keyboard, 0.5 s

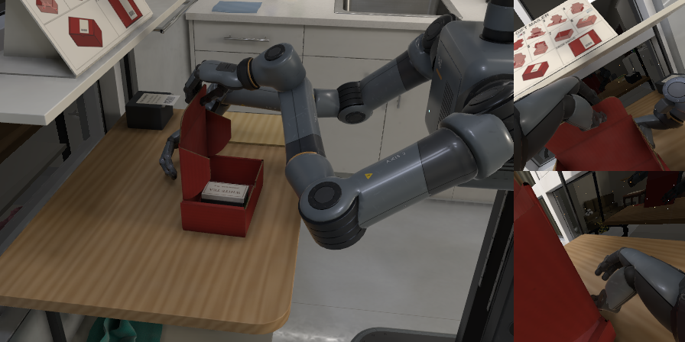R -166 652 1105, 16 65 -75, -98 1 -20, 42, tips 16 19 123, 26 77 125, 6 77 124, -15 77 121. L -119 458 1085, -45 84 28, 84 51 -18, 0, tips 18 -41 123, 24 -55 124, 6 -54 125, -13 -54 121. Base. Camera 1487, 0 51 86, 100 -1 0

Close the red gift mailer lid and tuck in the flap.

R> z4 thumb 1 -2 1 L> d15 f5 s2 i4 j19
